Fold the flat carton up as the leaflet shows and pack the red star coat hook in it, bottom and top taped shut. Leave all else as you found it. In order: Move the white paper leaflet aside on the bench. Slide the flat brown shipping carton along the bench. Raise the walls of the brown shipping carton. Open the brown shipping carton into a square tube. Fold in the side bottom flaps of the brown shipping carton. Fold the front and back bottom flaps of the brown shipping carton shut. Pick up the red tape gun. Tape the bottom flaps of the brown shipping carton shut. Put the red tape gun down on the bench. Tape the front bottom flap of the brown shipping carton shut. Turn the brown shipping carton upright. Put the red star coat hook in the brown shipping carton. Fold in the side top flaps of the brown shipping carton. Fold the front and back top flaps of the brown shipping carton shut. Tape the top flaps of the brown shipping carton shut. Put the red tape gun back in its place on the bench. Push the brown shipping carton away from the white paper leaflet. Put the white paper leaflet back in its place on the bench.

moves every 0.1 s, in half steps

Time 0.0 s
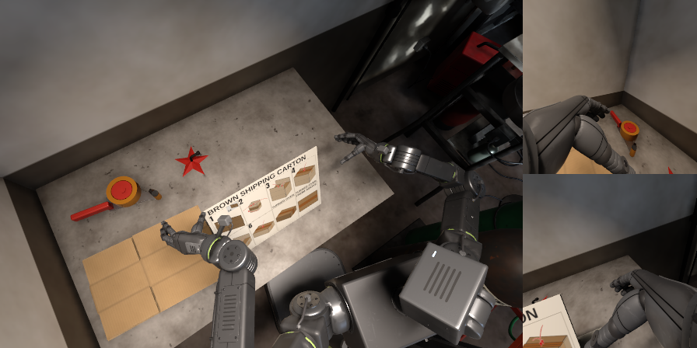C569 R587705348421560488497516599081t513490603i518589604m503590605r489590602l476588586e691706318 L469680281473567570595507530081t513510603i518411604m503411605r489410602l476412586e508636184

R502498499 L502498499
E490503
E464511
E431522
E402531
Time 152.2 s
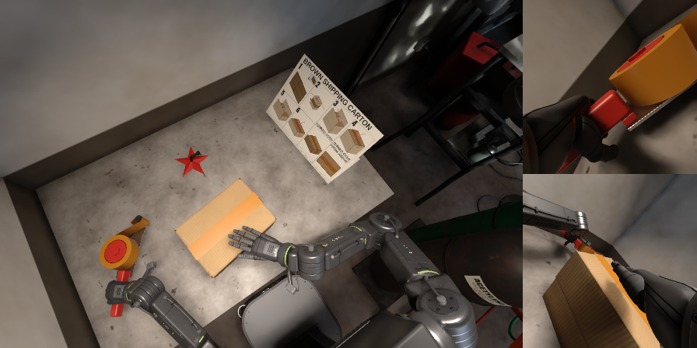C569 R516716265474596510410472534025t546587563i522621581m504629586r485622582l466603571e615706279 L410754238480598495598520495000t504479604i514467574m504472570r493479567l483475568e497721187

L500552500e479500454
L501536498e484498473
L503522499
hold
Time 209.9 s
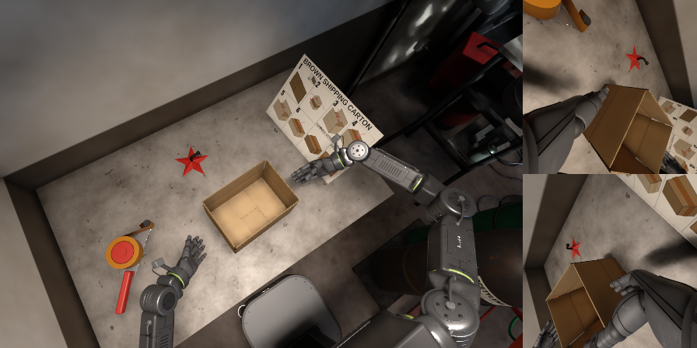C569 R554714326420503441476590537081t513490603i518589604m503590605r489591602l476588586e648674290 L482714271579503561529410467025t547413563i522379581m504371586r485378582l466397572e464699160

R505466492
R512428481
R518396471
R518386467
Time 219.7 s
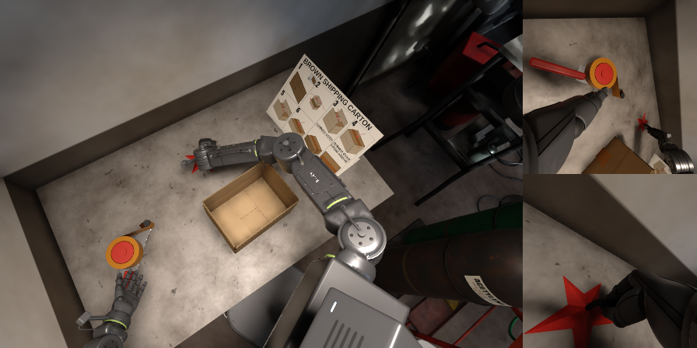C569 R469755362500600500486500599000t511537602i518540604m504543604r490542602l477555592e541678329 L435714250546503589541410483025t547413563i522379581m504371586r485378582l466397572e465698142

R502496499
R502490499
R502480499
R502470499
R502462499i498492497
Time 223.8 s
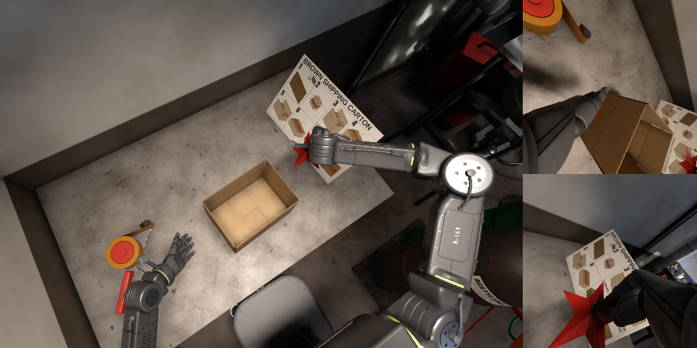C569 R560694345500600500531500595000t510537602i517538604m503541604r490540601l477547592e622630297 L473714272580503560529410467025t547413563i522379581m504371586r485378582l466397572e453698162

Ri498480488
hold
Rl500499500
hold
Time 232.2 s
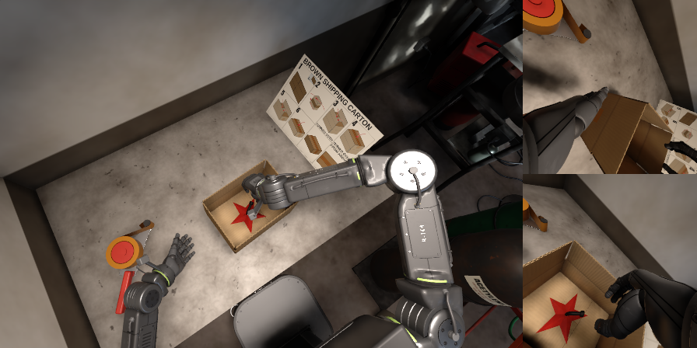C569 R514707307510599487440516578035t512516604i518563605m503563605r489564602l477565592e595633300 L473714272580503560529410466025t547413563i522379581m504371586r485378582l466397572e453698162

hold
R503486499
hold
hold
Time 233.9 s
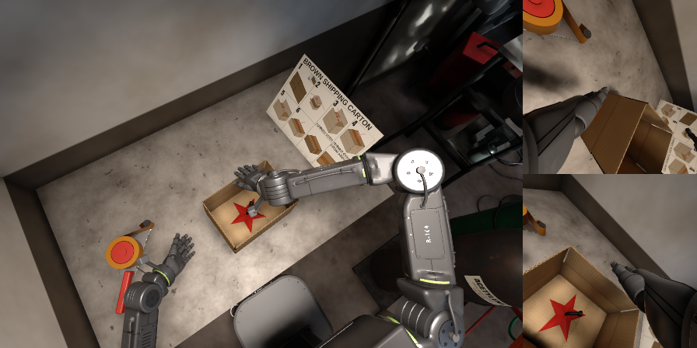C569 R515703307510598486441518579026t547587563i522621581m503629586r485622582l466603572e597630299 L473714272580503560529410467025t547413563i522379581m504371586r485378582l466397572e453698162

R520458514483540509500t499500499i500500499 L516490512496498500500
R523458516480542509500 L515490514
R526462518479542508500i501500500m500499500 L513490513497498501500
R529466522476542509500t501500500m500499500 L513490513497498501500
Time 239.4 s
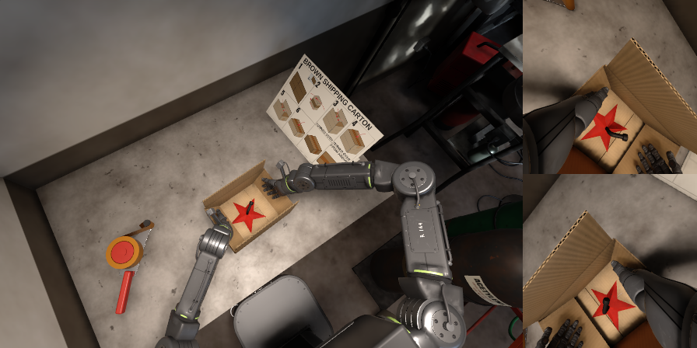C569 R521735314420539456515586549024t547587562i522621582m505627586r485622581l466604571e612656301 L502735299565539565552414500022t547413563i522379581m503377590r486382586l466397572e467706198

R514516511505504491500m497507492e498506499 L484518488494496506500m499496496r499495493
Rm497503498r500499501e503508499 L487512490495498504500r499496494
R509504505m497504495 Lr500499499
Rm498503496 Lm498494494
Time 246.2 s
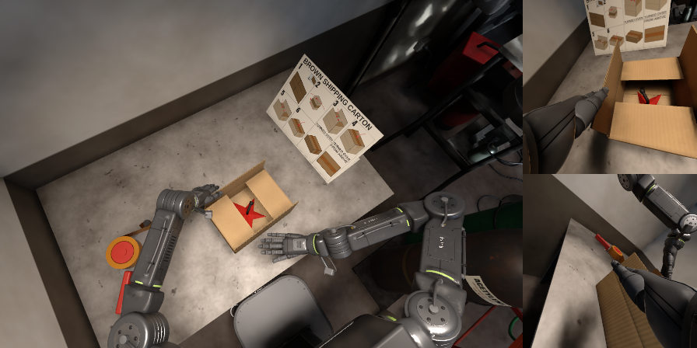C569 R542733268484599500401484501025t547587562i522621582m503629586r485621582l466604571e642674287 L480720296517592465478469407025t547413563i522379581m503372586r485378582l466397572e454671217

R459482545502506501500 L536492447e471486466
R456490543501510503500 L541500439e472498460
R455502541501516505500l500499500 L545514436
R455514541501518505500l499500499 L546526439i503502502
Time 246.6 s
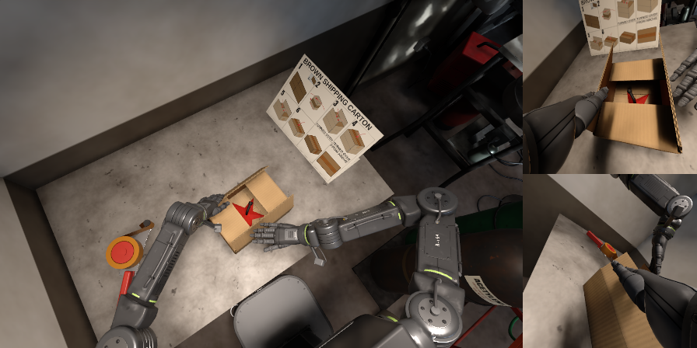C569 R535731275482598502402482507025t547587562i522621582m503629586r490619585l468602573e637673290 L487721287517592466479469407026t547413563i517376577m503372586r485378582l466397572e449670210

R456528539501522505500r497503497 L542540446
R458538535501522505500r494503496l499501499 L535548453i507504505
R473548537501522505500r492504496 L526552464i508504505
R489552538501520505500r491502497 L519550472i507504505m502502502
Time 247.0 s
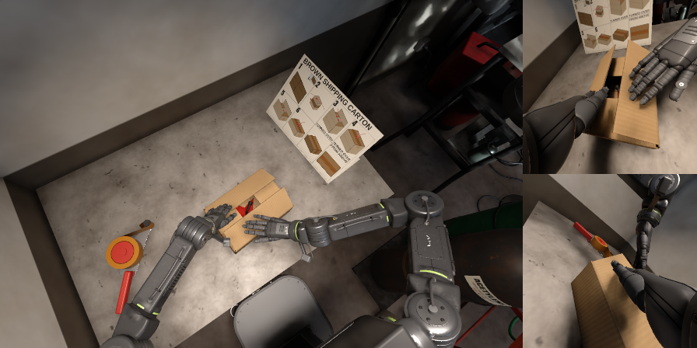C569 R529737281479598505404478517025t547587562i522621582m506629585r489623580l466603571e632680290 L492728280518593467479470407028t547413563i522377578m502369582r485378582l466397572e447674205

R505552535500518504500r491501498 L513546482i506504505
R510548529501516503500r493499501 L509540489i504504505m503503504
R513538522499514502500m496498503r494499501 L506532494i502505505m502502503r500502502
R508532519500512500500 L505524496i499502502m502503504
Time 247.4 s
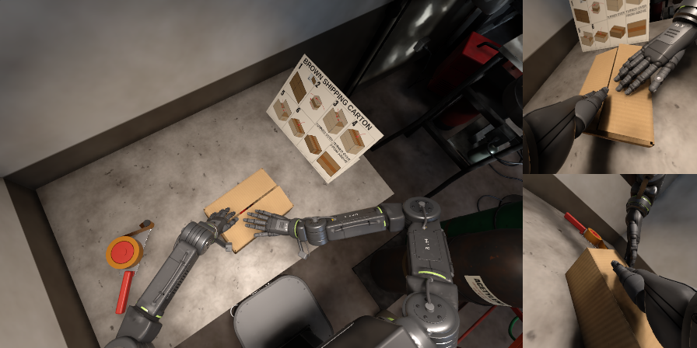C569 R529744285476597507406475524027t547587562i522621582m506633581r482626577l466603571e633685287 L493733278518593467479471407025t547413563i526382584m503368582r485378581l466397572e448677204

R497524533501516505500m495496505r498498503 Li497499499m502504505r500501500
R479522550503522514500i500498502m495494507r499497504e488534486 Li496497497m502505506
R463524557505526519500m495494507r500497504e476548478
R455528552507526520500i500498501r500497503e467558473 Lm502505507r500501501
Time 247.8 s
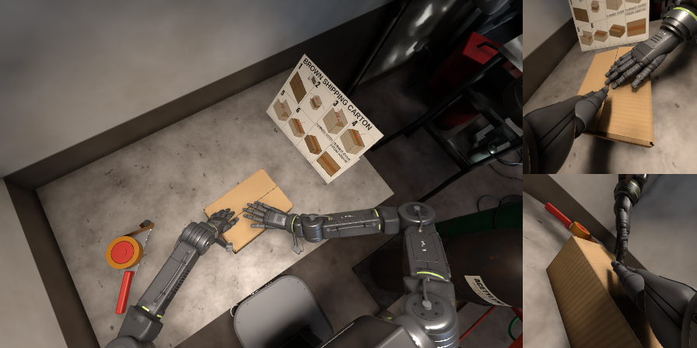C569 R525747293469594512412467533025t547587562i523621581m502629586r481623581l466603571e632690284 L493734278518593467479471407026t547413563i522380581m503369583r485378581l466397572e448677204

R464530532506518513500i499500500m497495505r503498502e470552475 Lm503506507r499500500
R481532517i499499501m499497503r504499501 Lm503506507r500501501
R495532504r503500500 Lm503504505r500500501
R502530501i499497503m501498503 L501498498m501504504
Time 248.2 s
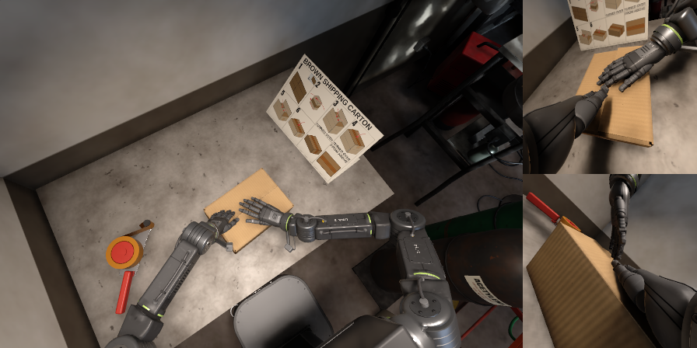C569 R522751297464592517416461537026t547588561i523622579m501630585r484622581l466603571e629697280 L494734278518592466478470407025t547413563i522380581m505372587r485378581l466397572e448677204

Rt499500501i499497503 L500482500m500505505
R500520500498502496500t499499502m501495505r501499501 L498462499m500506506
Ri499498503m501496505r501499502 L491434495m499500500
Ri499496505m502496505 L480414486m498496495e478456487
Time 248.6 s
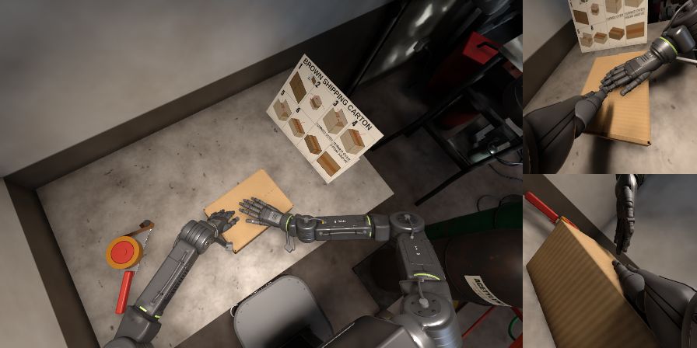C569 R521752297463591517417459538026t547588560i523623579m502631583r485624579l466604571e628698279 L493727277517592465478469407023t547413563i522380581m505376591r485378582l466397572e447675204

R503516499t499498503m502494507l500499501 L457410470e466448463
Rt499498504m502495506r501498503 L442418456m499496496
Rt498498504m502494506 L450446463
Rr500498503 L471472478
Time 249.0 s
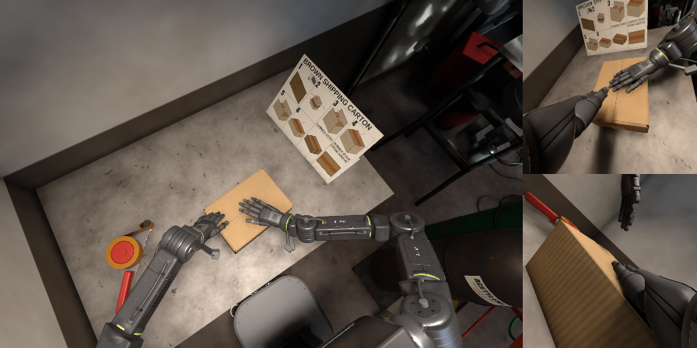C569 R521752297463591517417459538027t546588562i523622579m503631583r485624580l466604571e629699279 L485715271517592466478470407025t547413563i522380581m504371586r485378582l466397572e442668197

Ri499495505m502493507r500497503l500499502 L490490494m500500499
Rt499499503i499495506m502492508r500497504 Lm500499498
Rm502493507r500497503 Lm500500499
Rt499499503m502493508r500497503
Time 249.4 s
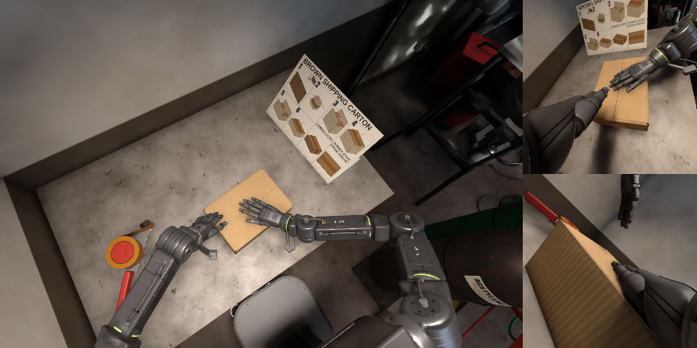C569 R521752297463591517417459538026t547587562i523622580m503630584r485623581l467603572e629699279 L485715271518592465478469407025t547413563i522380581m504371585r485378582l466397572e441667196

Ri498495506m502494507r500496504 Lm500501501
Ri498494506m502494507r500496504
Rm502492508r500497503l500499500 L499502502
Rm503492509r500496504
Ri498495506r500497502
Rt499499502i498494506r500496503
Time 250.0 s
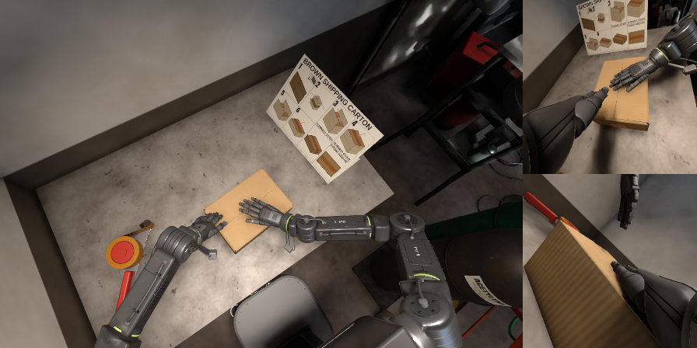C569 R521751297462591518417458537026t547587563i523621581m503629585r485622582l467602573e629699279 L484715271518592465478469407025t547413563i522380581m504371585r485378582l466397572e442667196

Ri498495506m503492508r500497501
Rr499498501l500500498
Rr499498500
Rr500497501l500501498 L502500501e503512499
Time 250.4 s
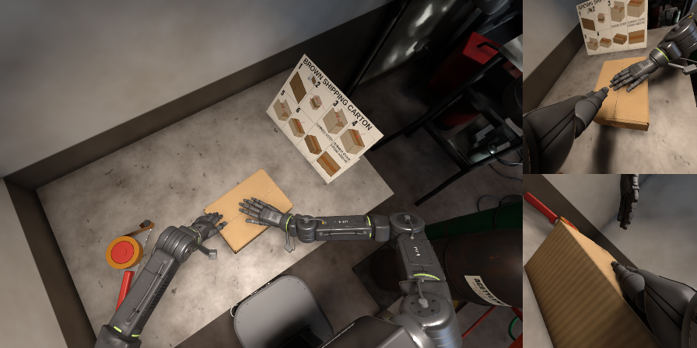C569 R521751297462591518417458537026t547587563i523621581m503629585r485622581l467602573e629699279 L484715271518592465478469407025t547413563i522380581m504371585r485378582l466397572e442667196

Rr500499499l500501497 Le510536499
Rr500498502l499501497 Le517558499
Rm503491509l499502496 Le523570497
Rl499502495 Le523564497
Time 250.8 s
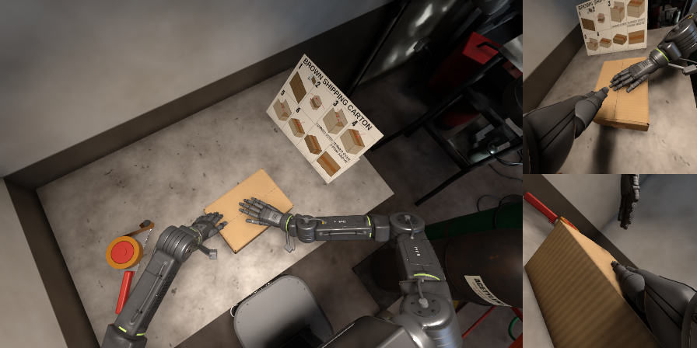C569 R521751297462591517417458538026t547587563i523621581m503630585r485621580l467603572e629699279 L485715271518592465478469407025t547413563i522380581m504371585r485378582l466397572e444675196

Rr500498503l499503494
hold
Rt499500501l500501498
Rm503490509r500498503
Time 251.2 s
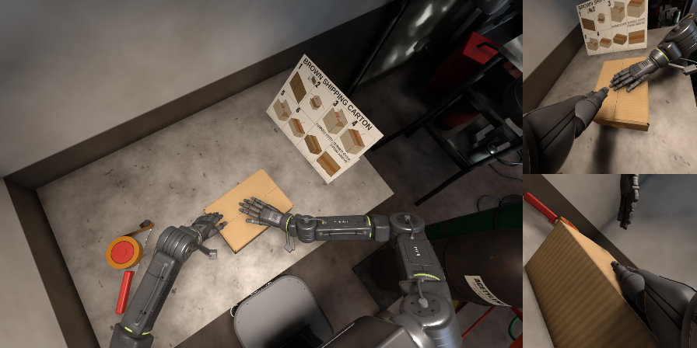C569 R521751297462591517417458538026t547587563i523621581m503630585r485622580l466604570e629699279 L484715271518592465478469407025t547413563i522380581m504371585r485378582l466397572e446680196

Rr500498504
Ri498494506m504490510l500501499
Rt499499502r500498503l500501499
Rt500499502m503489510r500497503 Lt502501500i500501501
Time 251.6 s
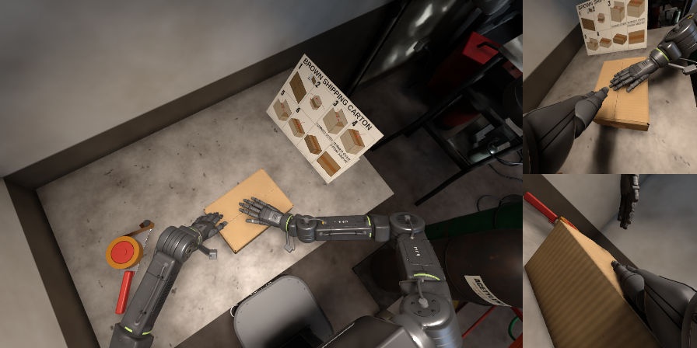C569 R521751297462591517417458538026t547587562i523621581m504630585r485623581l466604571e629699279 L485715271518592465478469407025t547413563i522380581m504371585r485378582l466397572e446680196

Rt499499502 Lt515514508i499507508m500504505r500501501
Rm503489511 Lt519537523i497515514m500516513r501508508l501502502
Ri498494506m503489511r500496504 Lt503562537i496526520m499523516r503518514l504504505
Lt468577535i497520514m499532514r504525517l507509510
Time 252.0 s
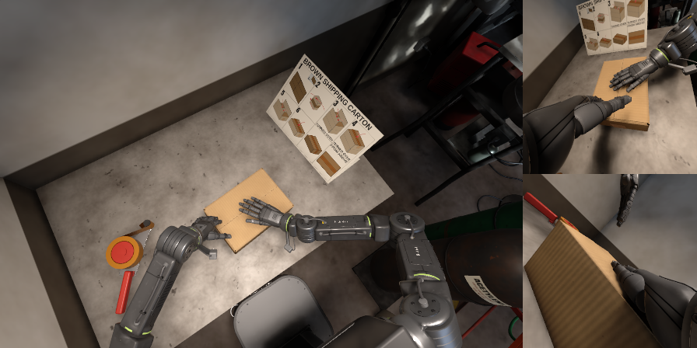C569 R521751297462591517417458538025t547587562i523621581m504629585r485622581l466604570e629699279 L485715271518592465478469407049t563455590i519398598m503389600r487390593l469400575e446680196

Lt450567521m500524508r503522512l508511510
Ri497494506 Li499509504m500516504r502514506l506508507
Rr501496505 Lt477520498m500506501r501508503
Lt493507498l501503502
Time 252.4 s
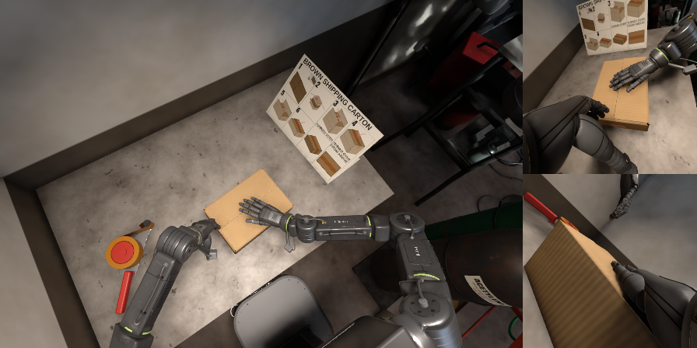C569 R521751297462591517417458538025t547587562i523621581m504629585r485622581l466604570e629699279 L484715271518592465478469407081t515509604i518410604m503410605r490409602l475409584e446680196

L497498505507498500500t496494500i500506502m500506500r500507501l501507504
Ri497493506 L494496515519492500500t498488501i500511501m500511500r500511500l501510506e492498481
Rm503489511 L488494523532486498500t498492501i500514501m500512500r500511500l501509505e487496467
Rt498500502i497493507 L484494527539482498500t499494500i500505500m500506500r500509500l501506503e486500457
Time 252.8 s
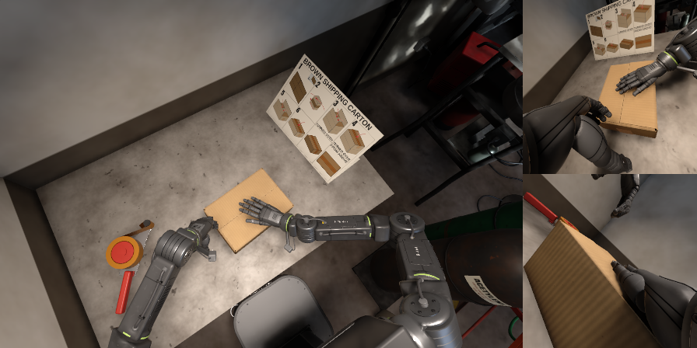C569 R521751297462591518417458538025t547587562i522620581m504629585r485622582l466604570e629699279 L483714274519595477483480404066t513500605i518423605m503421605r490420602l476419589e445679194

Ri498495505 L481492528543482498500t500496500i500504500m500505500r500504500l501502501e491512453
L477492526543480498500t500493500i500503500m500501500r500503500l500503501e498524452
Rt499499502i498495506r500496504 L476494525543480498500t500499500i500501500m500502500r500501500
Rt500499502i498495506m503488511 L474494524542478500500t500492500i500504500m500503500
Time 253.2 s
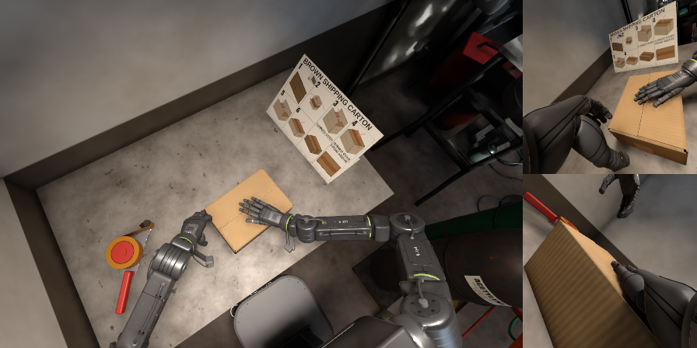C569 R521751297462591518417458538025t547587563i522620581m504629585r485622582l466604570e629699279 L480713280522598503494504400059t513495605i518424605m503423605r490424602l477423591e444682186

L470496524542476500500t500502500i500499500m500501500
Rt499499502i498494507 L466496522539476500500i500501500m500501500
L461500519539474500500i500499500
L458502517538472502500
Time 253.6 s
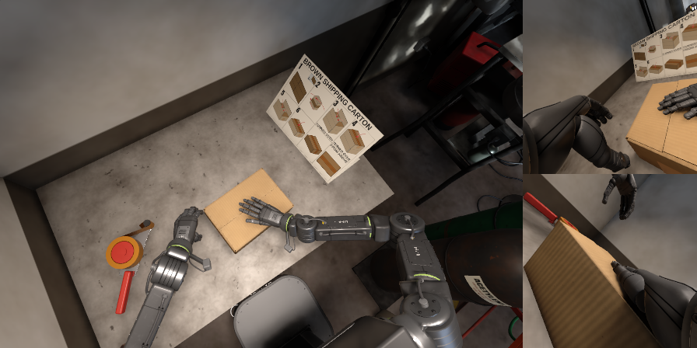C569 R521751297462591518417458538025t547587563i522621581m504629586r485622582l466604570e629699279 L474712284520595525506524403059t512496605i518425605m503425605r490424602l476423591e444686179

L451504515536470503500
Ri498493507 L444506511534468502500
L435512508530464504500
Rt499500501 L426518500526462504500
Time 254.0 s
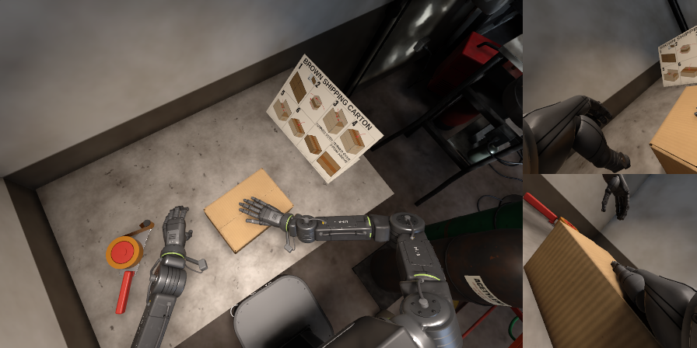C569 R521751297462591518417458537025t547587563i522620582m504629586r485621582l466604570e629699279 L464713286511587548524545414059t512497605i518425605m503425605r490424602l476423591e448692173

Ri498495505 L416524492520458505500
L406532481512456503500
L399540470503454502500
Rt500499501i498494505 L395546458494454499500
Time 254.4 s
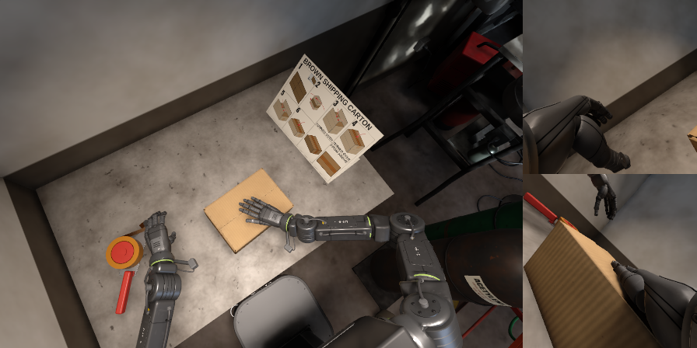C569 R521751297462591518417458537025t547587562i522620581m504629586r485622582l466604570e629699278 L448718283497583555543551426059t512497605i518425605m503425605r490424602l476423591e453699168

L396552447486454496500e509508473
Rt499499501 L401556439479458492500e499496474
L408558431474460489500e492488474
Ri499495505 L414558425470464487500
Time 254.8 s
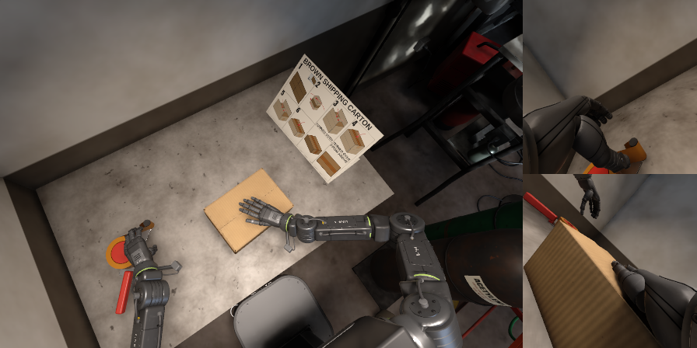C569 R521751297462591518417458538025t547587562i522620581m504629586r485622582l466604570e629699279 L431727273489589544563540433059t512497605i518425605m503425605r490424602l476423591e454700163

Rt499500502i499496505 L422558421470466484500
L428558418468468483500
Rt497500502 L435556414469468482500
Rt499499502i498494506 L439558410467470481500
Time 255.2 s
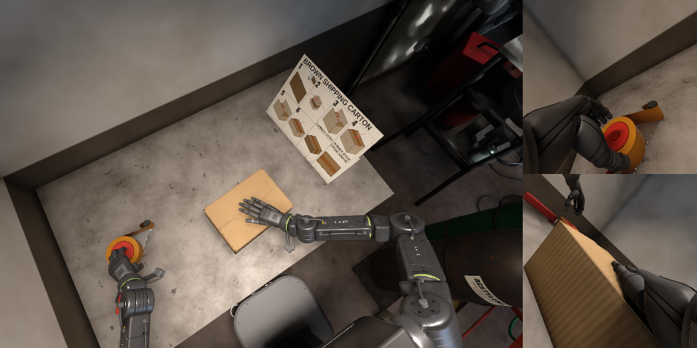C569 R521751297462591518417458538025t546588562i522621581m504629585r485622582l466604570e629699279 L419737258492596526577522441059t512497605i518425605m503425605r490424602l476423591e452697159

Rt499499502 L446558407468470479500
Ri499494506 L450556405469472477500
Rt499499502i499494506 L459546417475476480500
Ri499494507 L476528446482486487500
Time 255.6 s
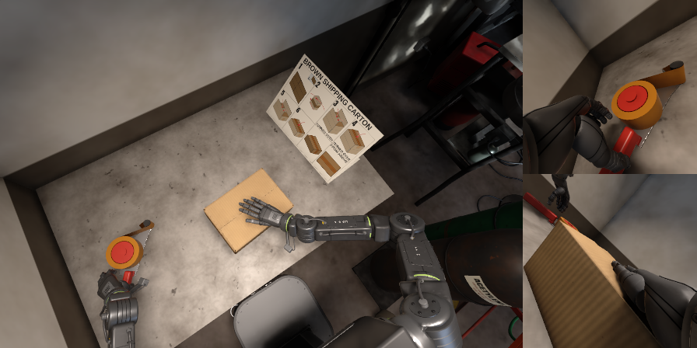C569 R521751297462591518417458538025t546587562i522620581m504629586r485622582l466604570e629699279 L411747243502600509587503451059t512497605i518425605m503425605r490424602l476423591e450693155

Rr501496504
Rt498499502i499494506m504489511
Ri499495506 L500500500
Rr501496505
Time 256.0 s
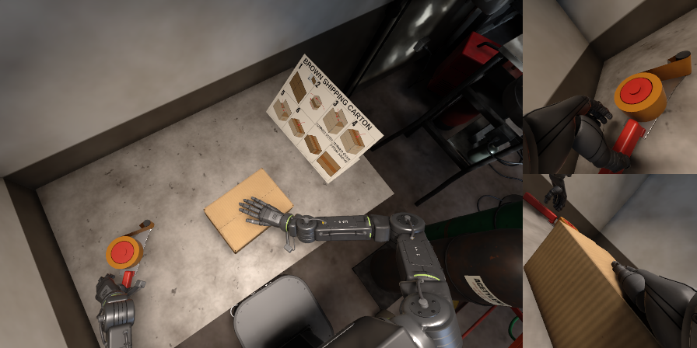C569 R521751297462591518417458538026t546587562i523621581m504629586r485622582l466604570e629699279 L411747241503600507588500452059t512497605i518425605m503425605r490424602l476423591e450693154

Rt498500502m503489511 L502504501t500499500i500502500m500502500r500501500l500504501
Ri498492508m503489511r500496505 L502524501500498500500t500493500i500507500m500508500r500507500l500508501
Ri499494506 L502550501t500489500i500512500m500512500r500511500
Rt497500501i498491508m503490510r500497503 L502568501t500489500i500511500m500511500r500511500l500506500
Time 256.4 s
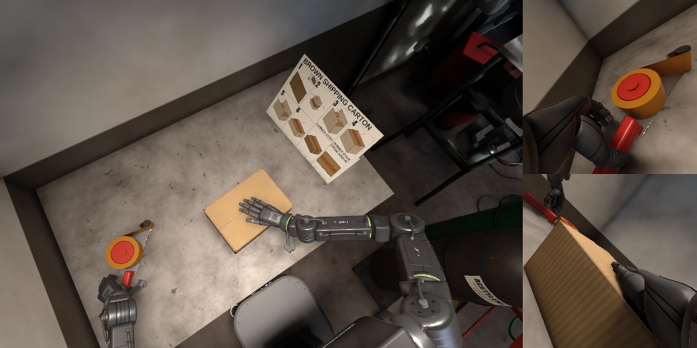C569 R521751297462591518417458538025t546587563i522620582m504629586r485622582l466604570e629699278 L411752241503600507588500453043t512490605i518434606m503434605r490432602l476430592e451694155

Rt498500501i499494506 L500572500t500496500i500505500m500505500r500505500l500505500e516526516
Ri499495505 L500562500t500497500i500503500m500503500r500504500l500505500e512520514
Rr500496504 L502546501t500500499m500501500
Rt497500501 L502526501t501490498i500507499m500503499
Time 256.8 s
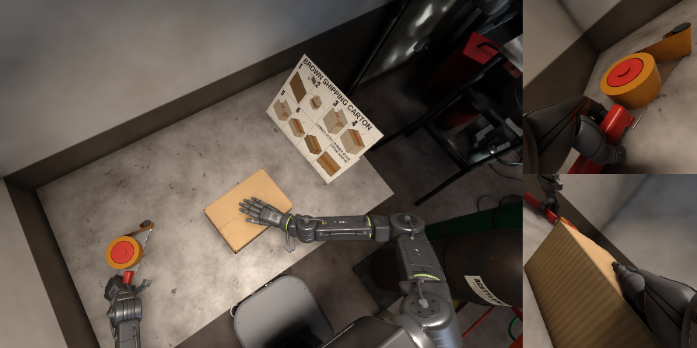C569 R521751297462591518417458538025t545588563i522621581m504629586r485622582l466604570e629699278 L411762241503600507588500453035t513486604i518438605m503438605r490437603l476436592e453698158

L502512501t500498500i500500499m500501500
Rt496500501 Li500499500m500499500
Rt498500501
hold
Rt500499501m503490510
Rt499500501 Lt500495500i500505500m500504501r500506500l500505500
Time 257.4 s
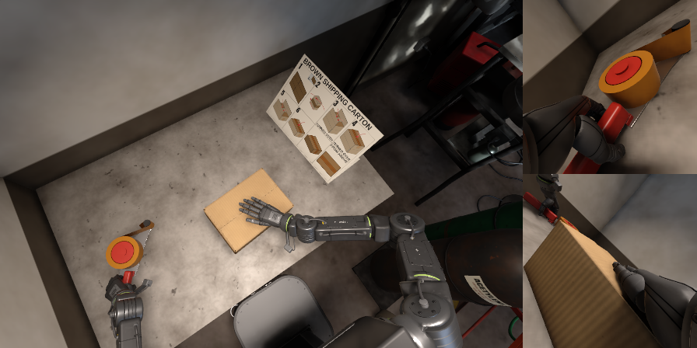C569 R521751297462591518417458538025t544588562i522621581m504629585r485622582l466604570e629699279 L411763241503600507588501453032t513483604i518438605m503439605r490437603l476436592e454699158

Rm503490509
Rt500499501 Lt500495500i500505500r500506500l501505500
Rt498500501 Lt499500500i500505500m500505500r500506500l501505500
Ri499494506m502488510 Lt500501500i500505500m500505500r500506500l500505500
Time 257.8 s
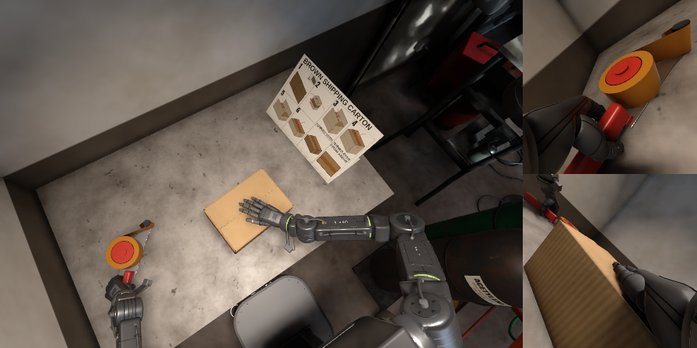C569 R521751297462591518417458538025t544588562i522621581m504629585r485622582l466604570e629699279 L411763241503600507588501453024t513480605i518444605m503442605r490444603l477442592e454699158

Rt500499501 Li500505500m500505500r500506500l500505500
Rt499499502m502488511 Li500501500m500505500r500506500l500505500
Rt500499501m502487511 Lm500505500r500506500l500505500
Rt501499501m502488511 Lr500506499l500505500
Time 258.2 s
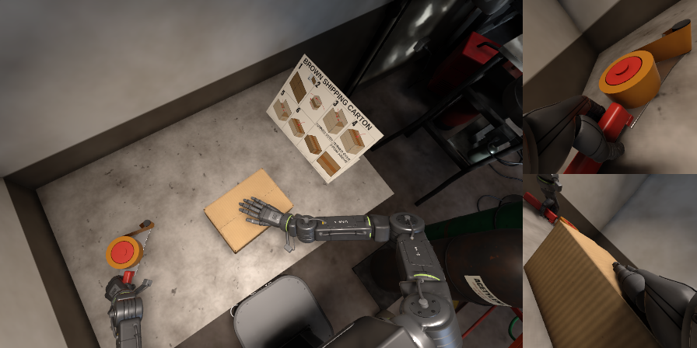C569 R521751297462591518417458538025t544588562i522620581m504629585r485622582l466604570e629699279 L411763241503600507588501453021t513481605i518446606m503448605r490452603l477448592e454699158

Lm500504501r500506499l500505500
Lm500504501l500505500
Rt502499501 Lm500504501l500505500
Rt501499502r500496505 Lm500505500
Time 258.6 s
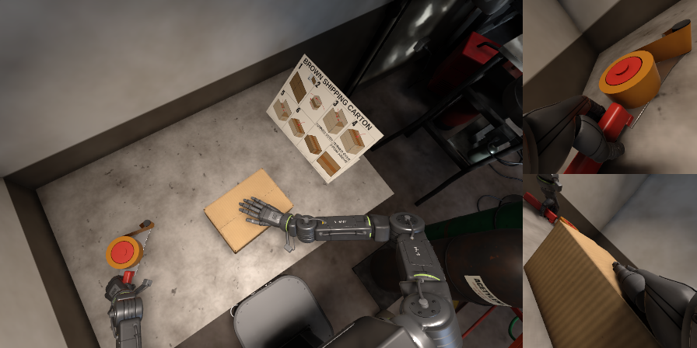C569 R521751297462591518417458538025t544588562i522620581m504628585r485622582l466604570e629699279 L411763241503600507588501453019t513481605i518445606m504453605r490457602l476453592e454699158

Rt501499502 Lt500496500i500502500m500503500r500499500l500501500
Rt500499502 Lt501485497i500507498m500502499l501499500
Rt499499502r500497504 Lt502473491i499513495m500504497
Rt498500502m502488512 Lt503466486i499518493m500507496
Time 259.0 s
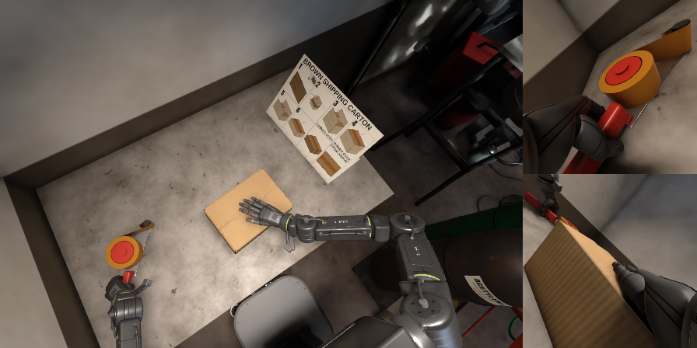C569 R521751297462591518417458538024t545588562i522620581m504628585r485622582l466604570e629699279 L411763241503600507588500453011t514475604i517447605m503456604r490456602l477455592e454699158

Lt502472488i499518493m501507496l500499500
Rr500496504 Lt501482492i500518493r500501500l500501500
Rt498499501m503489511 Lt499487494i500519492m500503499
Lt499486494i500519492m500503499r500502500l500502500
